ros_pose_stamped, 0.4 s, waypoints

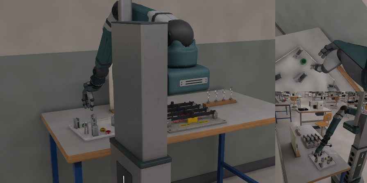R -69 644 107, 0 0 -100, -17 98 0, 37, tips 15 21 124, 22 73 125, 4 73 125. Base. Camera -596 -1007 593, 43 87 -23, 90 -45 -1
pose: {position: {x: -0.0693, y: 0.6439, z: 0.1067}, orientation: {x: -0.087, y: 0.996, z: 0.000, w: 0.001}}
gripper: {position: 0.0373}
thumb: {thumb_x: 0.0149, thumb_y: 0.0207, thumb_z: 0.1239}
index: {index_x: 0.0216, index_y: 0.0735, index_z: 0.1250}
middle: {middle_x: 0.0038, middle_y: 0.0725, middle_z: 0.1247}
base: {forward: 0.0000, left: 0.0000, turn_left: 0.000}

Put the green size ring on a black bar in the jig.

pose: {position: {x: -0.0687, y: 0.6441, z: 0.1073}, orientation: {x: -0.087, y: 0.996, z: 0.002, w: 0.002}}
gripper: {position: 0.0376}
thumb: {thumb_x: 0.0149, thumb_y: 0.0199, thumb_z: 0.1241}
index: {index_x: 0.0216, index_y: 0.0734, index_z: 0.1250}
middle: {middle_x: 0.0038, middle_y: 0.0726, middle_z: 0.1247}
base: {forward: -0.0297, left: -0.0001, turn_left: 0.009}
